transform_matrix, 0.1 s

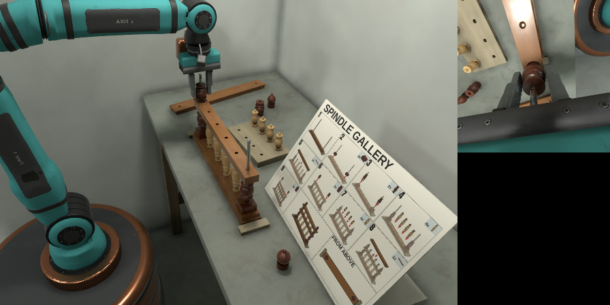R 515 113 192, 0 -1 -100, -98 -19 1, 37. Camera 413 -864 718, 15 78 -61, 98 -19 0
matrix: 0.186 -0.982 -0.004 0.515 -0.982 -0.186 -0.005 0.113 0.004 0.005 -1.000 0.192; gripper: 0.037

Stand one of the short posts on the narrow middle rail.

matrix: 0.187 -0.982 -0.005 0.515 -0.982 -0.187 -0.006 0.112 0.005 0.006 -1.000 0.192; gripper: 0.048
